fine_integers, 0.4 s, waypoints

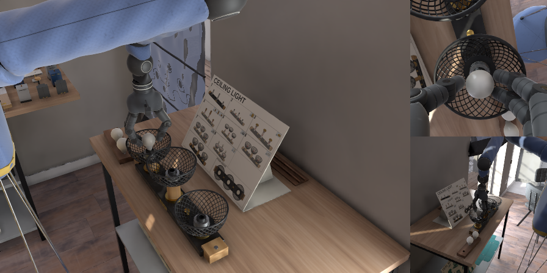R 564 -55 156, 1 1 -100, -95 33 0, 43, tips 0 -33 176, 15 32 178, -15 33 178. Base. Camera 179 -1085 877, 42 72 -55, 86 -51 -2
56407,-5518,15646,-18194,25511,29,4305,0,-3321,17637,1517,3202,17817,-1517,3266,17797,0,0,0

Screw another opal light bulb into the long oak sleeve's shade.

55480,-901,19575,-19761,24308,-47,4586,0,-3570,17639,1517,3407,17816,-1517,3467,17812,4,8,9
